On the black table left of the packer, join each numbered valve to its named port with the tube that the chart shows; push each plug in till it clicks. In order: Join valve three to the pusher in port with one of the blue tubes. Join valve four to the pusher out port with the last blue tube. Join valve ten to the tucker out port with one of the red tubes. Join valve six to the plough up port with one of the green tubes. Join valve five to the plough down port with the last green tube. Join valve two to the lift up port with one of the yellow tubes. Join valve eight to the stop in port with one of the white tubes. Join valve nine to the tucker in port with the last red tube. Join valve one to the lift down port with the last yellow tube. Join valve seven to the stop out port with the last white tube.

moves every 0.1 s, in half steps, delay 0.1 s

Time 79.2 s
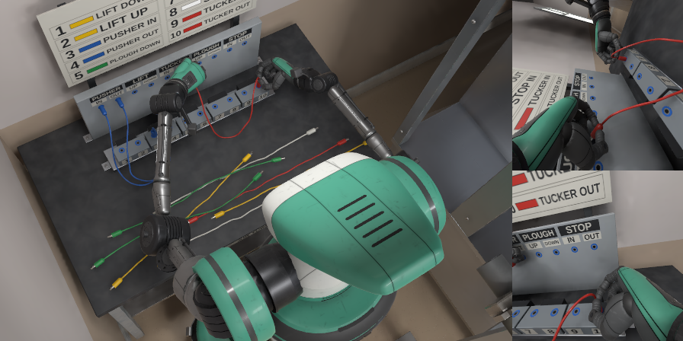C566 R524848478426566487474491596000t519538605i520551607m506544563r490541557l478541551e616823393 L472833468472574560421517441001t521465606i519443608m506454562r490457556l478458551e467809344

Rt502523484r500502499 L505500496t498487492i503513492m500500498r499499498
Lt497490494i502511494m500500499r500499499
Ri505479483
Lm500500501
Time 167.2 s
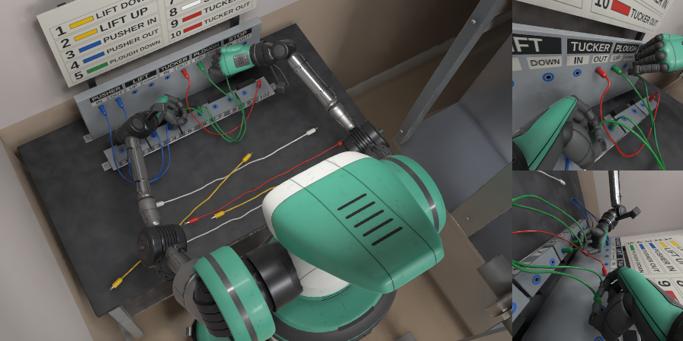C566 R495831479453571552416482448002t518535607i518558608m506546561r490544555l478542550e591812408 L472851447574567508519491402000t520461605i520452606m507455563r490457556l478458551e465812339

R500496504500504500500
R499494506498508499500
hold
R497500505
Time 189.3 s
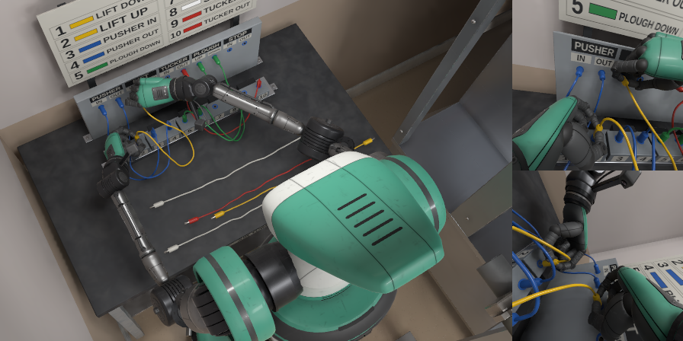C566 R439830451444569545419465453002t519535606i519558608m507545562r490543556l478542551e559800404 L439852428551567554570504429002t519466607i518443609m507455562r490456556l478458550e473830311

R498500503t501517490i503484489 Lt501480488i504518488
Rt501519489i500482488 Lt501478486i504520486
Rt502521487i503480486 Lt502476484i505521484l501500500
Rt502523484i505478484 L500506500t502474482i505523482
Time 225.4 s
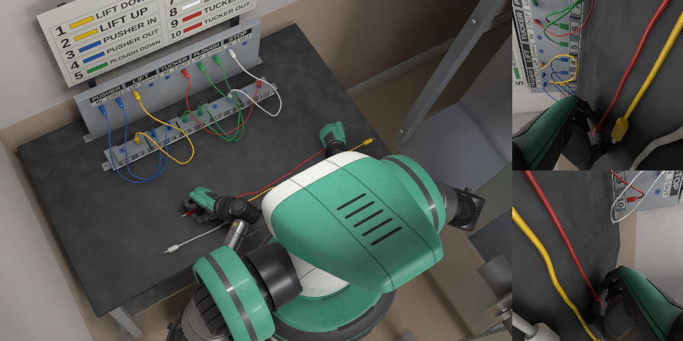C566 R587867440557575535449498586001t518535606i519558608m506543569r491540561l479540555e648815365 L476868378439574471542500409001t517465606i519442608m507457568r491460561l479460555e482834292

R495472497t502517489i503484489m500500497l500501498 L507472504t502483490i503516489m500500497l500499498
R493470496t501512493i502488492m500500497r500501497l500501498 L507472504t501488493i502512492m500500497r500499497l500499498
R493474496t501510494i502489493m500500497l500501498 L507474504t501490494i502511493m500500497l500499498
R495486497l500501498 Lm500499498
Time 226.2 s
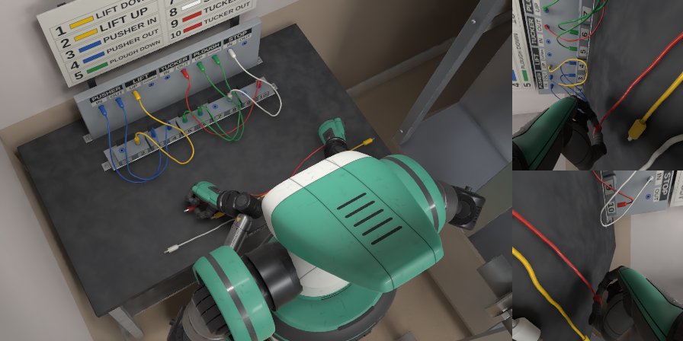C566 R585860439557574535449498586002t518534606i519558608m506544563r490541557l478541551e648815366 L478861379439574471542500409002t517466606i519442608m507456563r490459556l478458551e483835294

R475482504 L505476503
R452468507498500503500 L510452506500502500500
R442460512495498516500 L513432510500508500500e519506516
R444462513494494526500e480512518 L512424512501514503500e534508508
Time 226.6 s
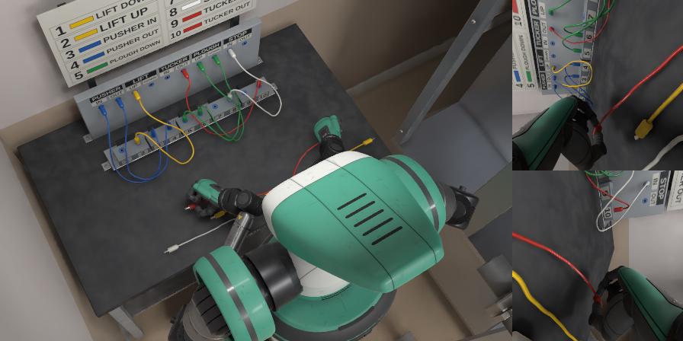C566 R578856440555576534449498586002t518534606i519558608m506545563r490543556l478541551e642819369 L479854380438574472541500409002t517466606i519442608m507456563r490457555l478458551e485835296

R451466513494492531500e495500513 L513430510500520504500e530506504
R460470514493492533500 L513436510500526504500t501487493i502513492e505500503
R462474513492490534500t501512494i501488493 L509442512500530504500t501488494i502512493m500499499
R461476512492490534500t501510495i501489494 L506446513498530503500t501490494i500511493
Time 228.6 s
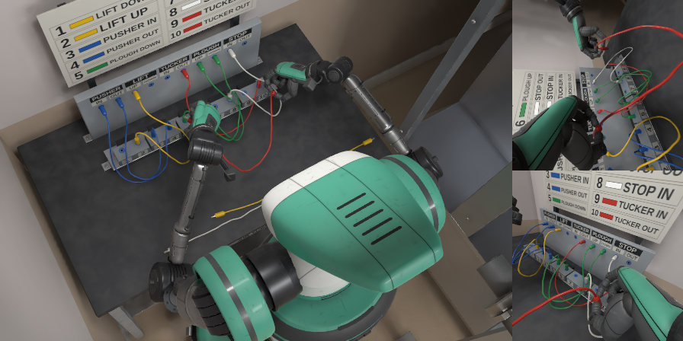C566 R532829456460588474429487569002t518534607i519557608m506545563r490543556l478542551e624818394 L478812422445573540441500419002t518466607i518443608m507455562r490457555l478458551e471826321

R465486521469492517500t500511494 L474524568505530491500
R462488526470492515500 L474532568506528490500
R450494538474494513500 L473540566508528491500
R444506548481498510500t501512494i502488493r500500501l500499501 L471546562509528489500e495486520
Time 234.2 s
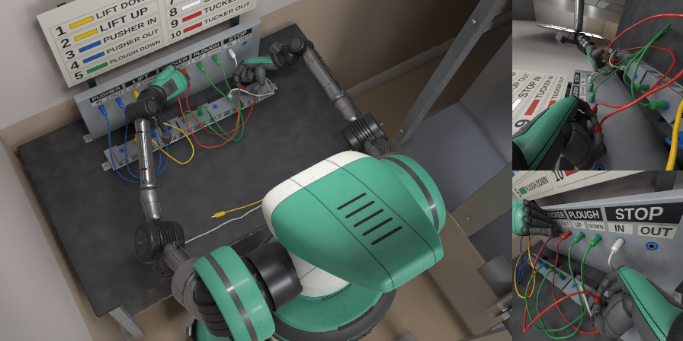C566 R512848469461566436425518564002t516535607i518557610m506545563r490544555l478542551e589808411 L461833463478573565414517451003t518466607i519443608m507455562r490456556l478458551e464810341

hold
hold
hold
hold
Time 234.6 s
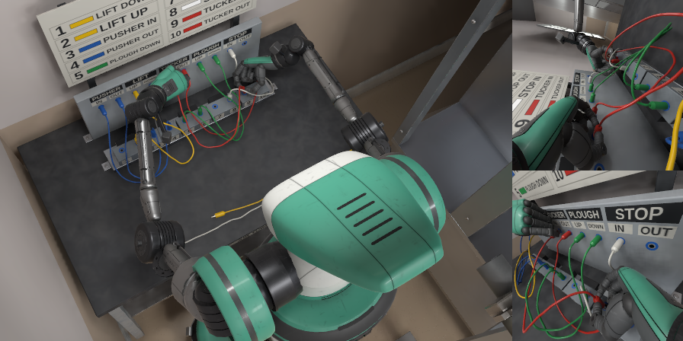C566 R512848469461566436425518564002t516535607i518557610m506545563r490544555l478542551e589808411 L461833463478573565414517451003t518466607i519443608m507455562r490456556l478458551e464810341

R500500500506502506500
R497500501511502513500
R498498499512502516500
R498498499511500513500
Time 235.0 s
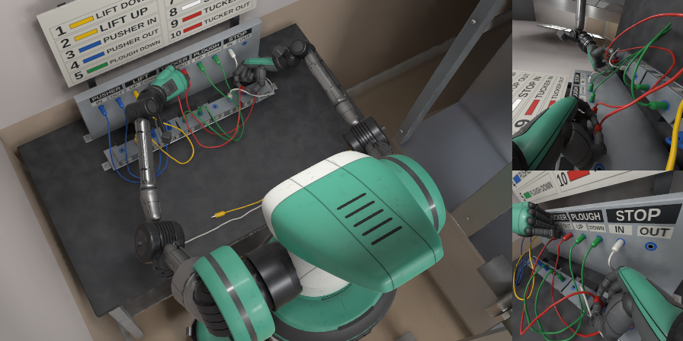C566 R512848469456566439425510566002t516535607i518557610m506545563r490544555l478542551e591810410 L461833463478573565414517451003t518466607i519443608m507455562r490456556l478458551e464810341

R500500500507500508500
hold
R500500500
hold
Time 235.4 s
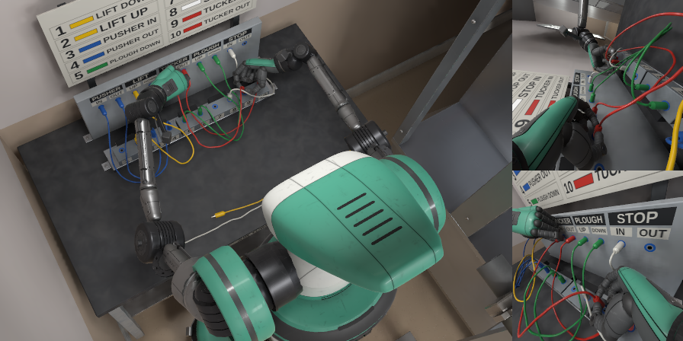C566 R512848469452566442425504566002t516535607i518557610m506545563r490544555l478542551e592812408 L461833463478573565414517451003t518466607i519443608m507455562r490456556l478458551e464810341

hold
R500500500503500499500
R500502500
R500506500
R500506500
R502504504
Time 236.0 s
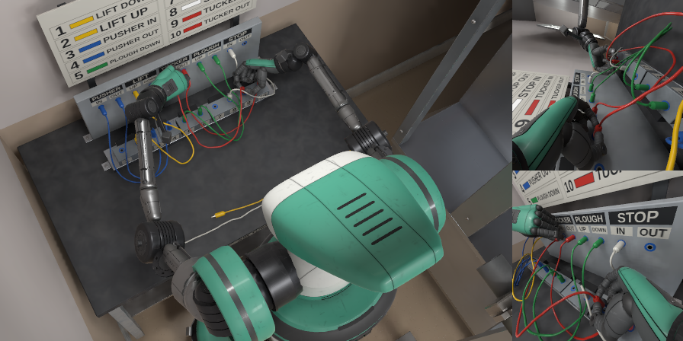C566 R512849469453567443425503566002t516535607i518557610m506545563r490544555l478542551e592812408 L461833463478573565414517451003t518466607i519443608m507455562r490456556l478458551e464810341

R504504505
R506506506
R506508506
R506506506t502513494i503488492
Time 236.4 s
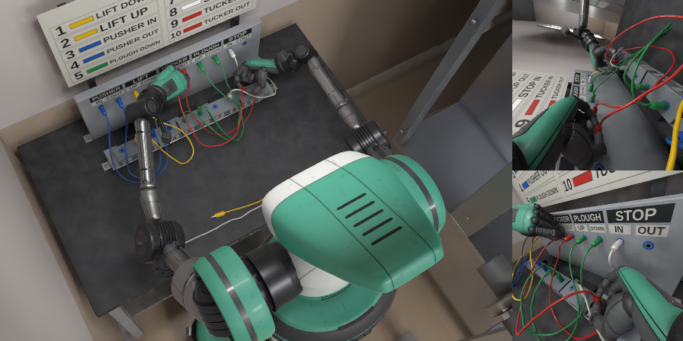C566 R512850470452567443425503566002t517534607i518557610m506545563r490544555l478542551e592812408 L461833463478573565414517451003t518466607i519443608m507455562r490456556l478458551e464810341

Rt502515492i503486491
Rt501516491i501485490
Rt502518490i499484489
Rt503520489i503482488
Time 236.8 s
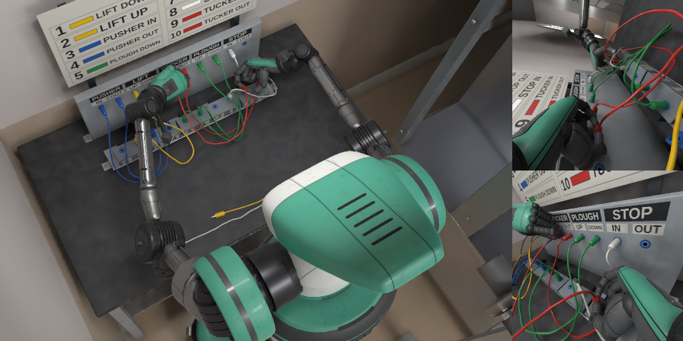C566 R513850471453567443425503566002t517534607i519557609m506545563r490544555l478542551e592811408 L461833463478573565414517451003t518466607i519443608m507455562r490456556l478458551e464810341

Rt503521488i503481487 Lt502476483
hold
hold
R503502502506500494500
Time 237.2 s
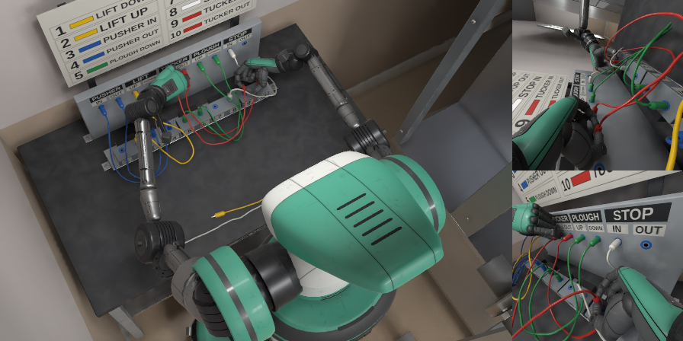C566 R513850471453567443425503566002t517534607i519557610m506545563r490544555l478542551e592811408 L461833463478573565414517451003t518466607i519443608m507455562r490456556l478458551e464810341

R504502505511500490500
R506504506512500488500
R507506504511500490500
R505506503508500493500
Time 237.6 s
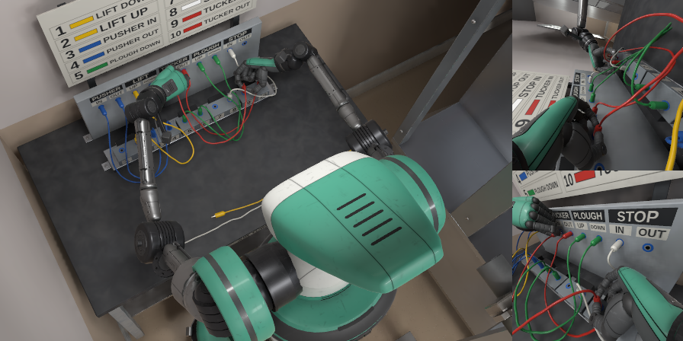C566 R513850471456573447425503566002t517534607i519557610m506545563r490544555l478542551e593812408 L461833463478573565414517451002t518466607i519443608m507455562r490456556l478458551e464810341

hold
hold
hold
R502506501 L498498503
R502508501r500500501 L497498505t501481489i503516489
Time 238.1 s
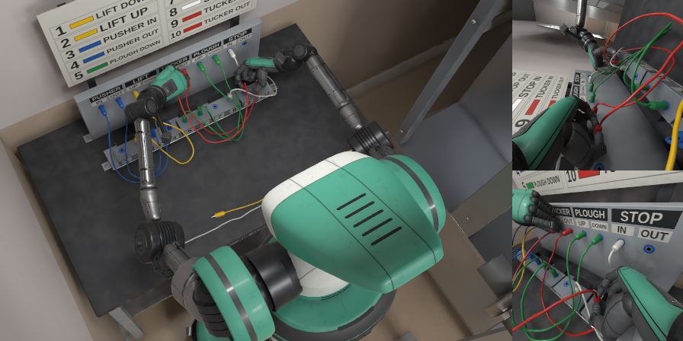C566 R513851471458576450425503566002t517534607i519557610m506545563r490544555l478542551e594812408 L461833463478573565414517451002t518466607i519443608m507455562r490456556l478458551e464810341

R503508502t502515491i503486490m500499503r500498502l500499501 Lt500493497i501506497
R503508502497500501500t501506496i501497495m500498507r500499503l501498505 L497498505t500501500i499500500
R503504499489500507500t501498499i500504498m500499506r500496507l501498507 L498500503t500502500i499499500
R502500497480500514500t500497500i500505499r500498508l501499506 L500502500t500502500i500498500
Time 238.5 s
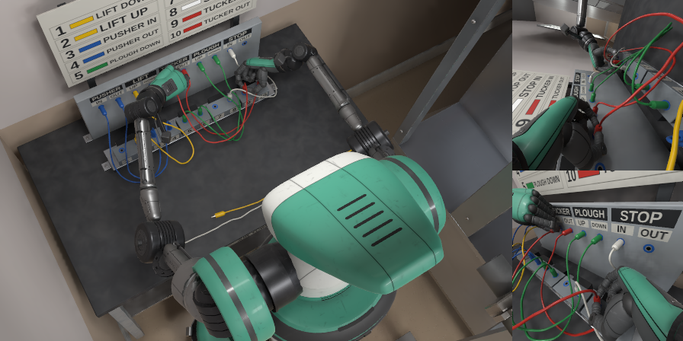C566 R514851471457574449425503566001t518535607i518558608m506543567r490542558l478540554e593812408 L461832463478573565414517451003t518467607i518443608m507455562r490456556l478458551e464809341

R499496497486500513500t499496500i499505500m500500506 L502504497t500503500i500497500
R499494497i499503500r500501504l500500502 L503502495t500503500i500497500
R499488497t500499500i499500500r500500502 L507502488t500502500i500497500m500500501r500501501l500500501
R499484497i500499500r500500501 L513500482t500499500m500501505r500502503l500501504
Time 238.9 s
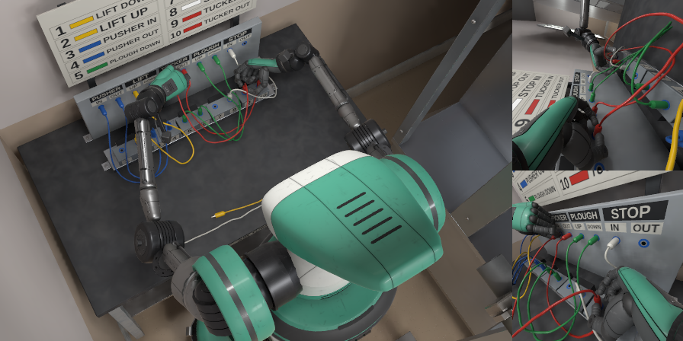C566 R513850471453567443425503566007t517531606i518563608m507543573r490540565l479539558e592812408 L461833463478573565414517451008t518470607i518440608m507455562r490456556l478458551e464810340

R500482500t500502499i500498499 L511500481m500501506r500502506l500501503
R500482500t501505498i501496498m500500498r500500497l501500498 L509500484m500500506l501502505
R500488500t501506498i501495498m500500497 Lm500500506r500500502l501500503
Rt500499501i500501501m500500501r500500501l500500501 Li499500500m499501505r500500502l500500503
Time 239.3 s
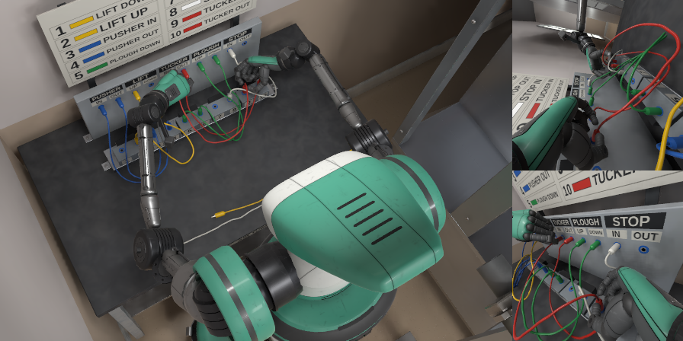C566 R513847471453567443425503566004t518533606i518561607m507543574r490540566l479539559e593812408 L463833459477573565414517451007t518469607i518438608m507456568r490459561l478460555e463813337

Rr500500502 Lm499501504r500500502l500500502
Ri499504502
Ri499503501 Lm500500501r500500502l501500501
Ll501500501
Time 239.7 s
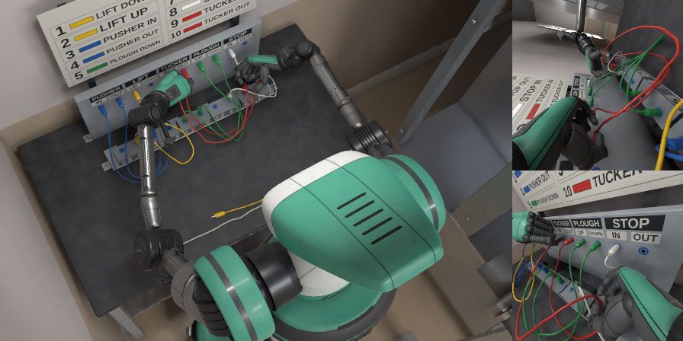C566 R513847471453567443425503566006t518532606i518563608m507543575r490540566l478539560e593812408 L464833459478573565414517451007t518469607i518438608m506457574r490459564l478460558e463813337

R502498501498500499500 L500498500
R502498504t500503500i500497500 L500498500498500499500t499497499i500503500r500501502l500501501
R501498503t500505500i501495500 L500498500t500495499i501505500
R499498502i501494500 L502498501i501505500
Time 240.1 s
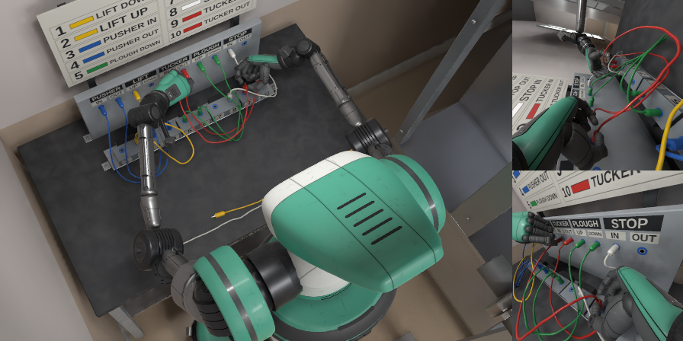C566 R514846471453567442425504566005t518533607i518562608m507543575r490540566l478539560e593811409 L464833459478573564414517451005t517467607i518439608m506457574r490459566l478461559e463812337

R497500501i501494500 L501498503t500497500i501505500
R498502499i501494500 Li501505500
R498504499i501494499 L498498503i500505500
R500508500t500501500i501494499 L496498507t499498500i500505499
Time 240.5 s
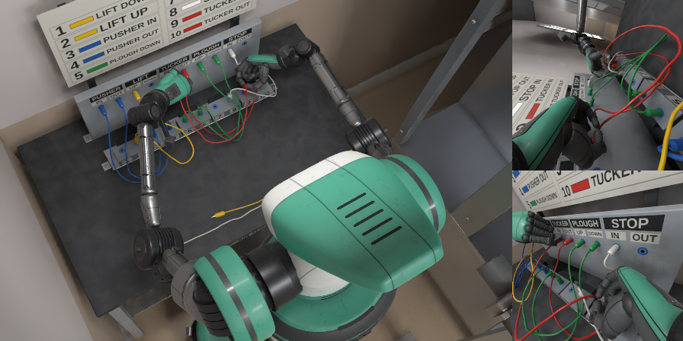C566 R513847471453567442425504566000t518537606i519554608m507543575r490540566l478539560e592811409 L464833459478574564414517451000t518463606i519446608m506456574r490460566l478461560e463812337

R500512500t500502500i501495499 L494498510t499498500i500505499
R500516500t499503500i500495498 L489500515t499497501i501505499
R502524501t499503498m500500499 L487502518i500502500
R502530501499498497500t501513492i503487491m500500497r500500498l501500498 L485502521t500493496i502508495m500500499r500500499l501500499
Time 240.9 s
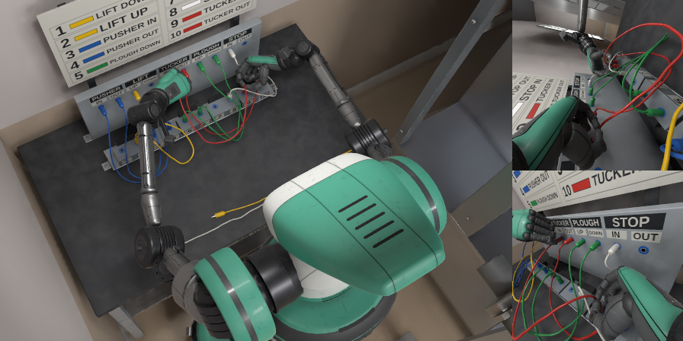C566 R513847471452567443425503566000t518537606i519552608m507543575r490540566l478539560e592811409 L463832460478574564414517451000t519463606i519448608m506457574r490460566l478461560e464811339

R502536501t503521486i505481484r500500497 L483502525t501484490i503516488m500500497r500500497l501500497
R502538501t503523485i505479483m500500497l501500497 L486502524t502477484i505521482
R502532501m500500497r500500497 Li505521484m500500497r500500497
Rm500500497r500500497l501500497 Lt502478486m500500497r500500497l501499497
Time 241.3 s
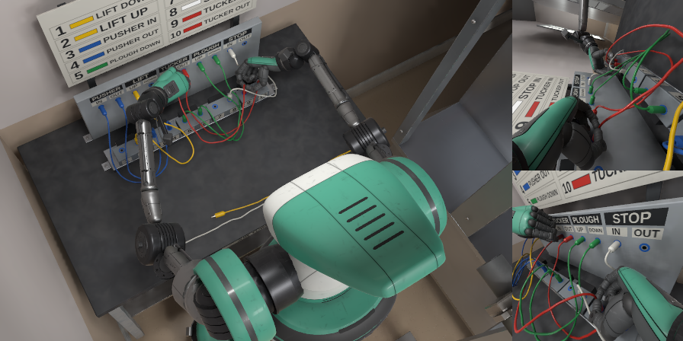C566 R513849471453567443424502566000t519538604i519551606m507543571r490540563l479539557e590810410 L463833461478574564414517451000t519462604i520449607m506456571r490460563l479461557e464810340

Rm500500497r500500497 Lm500500497
Rm500500497r500500497l500500498 Lm500500497r500500497
Rm500500497r500500497l500500498 Lm500500497r500499497l500500498
R503528499i504480485 Li505520484r500500498
R502516501t501516491i503487490m500500501r500501500l501500500 L494500510t501484491i503513490m500500501r500500501l501500500
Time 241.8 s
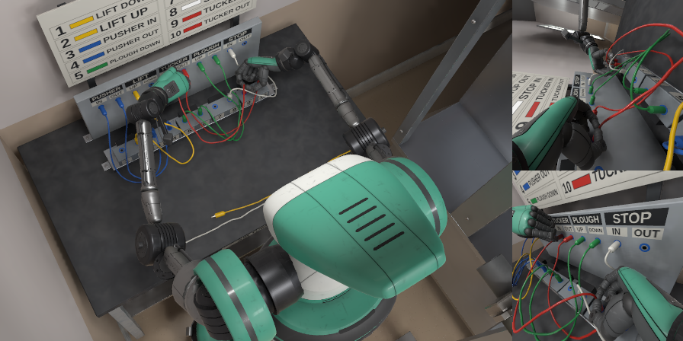C566 R513849471453567443425502566000t519538604i520551606m507544567r490540559l479539554e590810410 L463832461478574564414517452000t519462605i520449607m506456567r490460560l479460554e464810341

R500502500t500503499i500501498r500500502l500500503 L501500503t499497498i500499497m500500502r500500503l500500503
R501498503t499493502i498512501m499500506r500500505 L503498499t499507501i499488500m500500507r500500504l500501503
R502494504t499491502i498513501 L502494497t498509502i498487501
R506476506t498490502i498512502m500500505l500500502 L507488488t498510503i498488502m500500505r500500502l500500502
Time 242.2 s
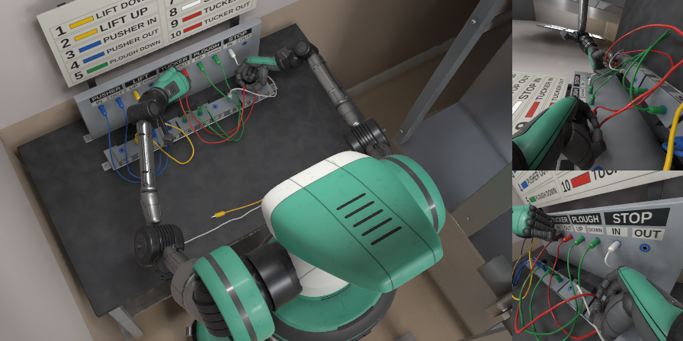C566 R513849472454567442424504565000t519535606i519558607m506543570r490540562l479539556e591810409 L463832461478573564414517451000t519465605i519443606m506457571r490460562l479461556e463811339

R509456505t499495501i499504501r500500502 L510484476t498508502i499496501r500500502l500500502
R510430503t500499500m500500502r500500502l500500502 L516480461500498500500t500502500r500500502
R513412498e532492509 L522476450500494500500t500499499r500500502l500500502
R518402492t500501499r500501501l500500502e539490509 L525480445497486501500
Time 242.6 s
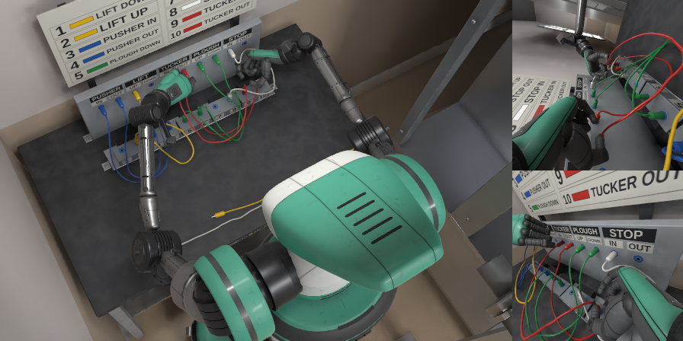C566 R515840473453567442425504566011t517528607i517565608m506543574r490540565l478539558e594810410 L465829456477573564415517451012t517473607i517435608m506457574r490460564l478461558e462813334

R529402487 L525486445496478500500t500498500
R549412480i500499499 L525490450497474501500
R569432473503500499500 L524496451496472502500
R582460471514498496500 L522500455495472501500
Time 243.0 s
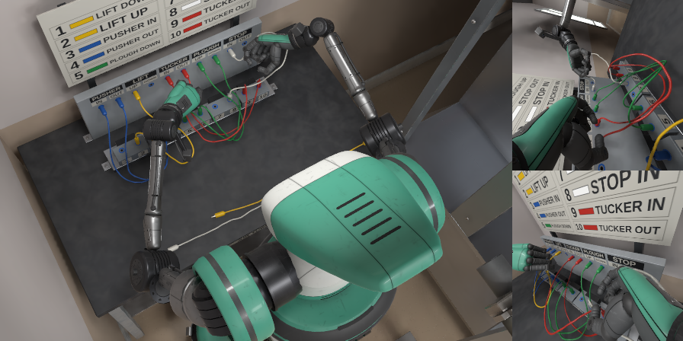C566 R523818469454568443425504566010t517529606i518565608m506543574r490540566l478539559e607809410 L470826443466574558424515436010t517470607i517435608m506457574r490460566l478461559e463821322

R584482475524498491500 L521504457496472500500
R575496479529498487500 L519508456497472501500
R566500483532498484500 L519510456496472502500
R562502485532498484500 L519512456496472502500
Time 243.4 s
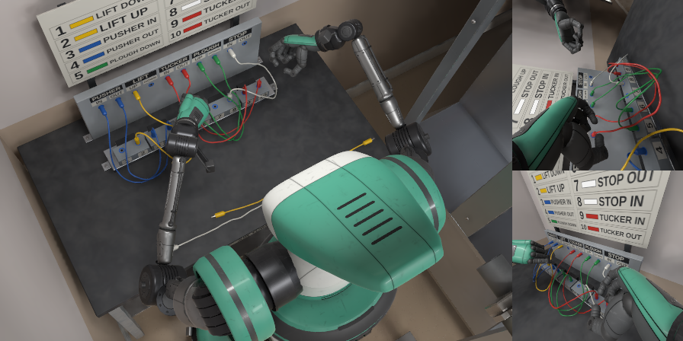C566 R540815464460580457425497566009t517529606i518564607m506543574r490540566l478539560e623810404 L474827433454575547439513421009t517470607i517435608m506457574r490460566l478461559e469827316

R564504486532500484500 L518516457496472502500
R565506484532502484500 L518520457495472501500
R566508483532504484500 L517520459495470501500
R566508483531504483500 L517522459496470502500
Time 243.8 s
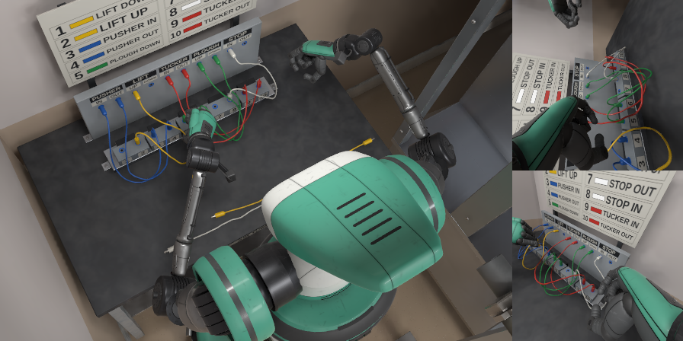C566 R554816461470593479425490565009t517529606i518564607m506543574r490540566l478539560e637808395 L478831423445576535457510410009t517470607i517435608m506457574r490460566l478461559e477832311

R566508483530506480500 L519524460496472502500
R564510482530508480500e540504440 L516526461495472501500e526510483
R565514480528510479500 L516526461496472500500e513504486
R567518481526512478500 L516526461496472502500e513504486
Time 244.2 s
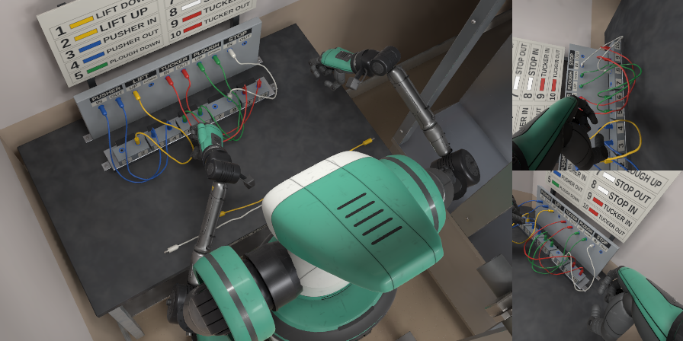C566 R567818459480598500427485566009t517529606i518564607m506543574r490540566l478539560e645808385 L481835415439576522475508403009t517470607i517435608m506457574r490460566l478461559e482834308

R565522480525512477500 L516528461496472502500e509504492
R566526478521514475500 L518528462495472501500e505502496
R564530477521516473500 L515526462495472501500e511504497
R560534477519516472500 L515526462497472501500e510502499
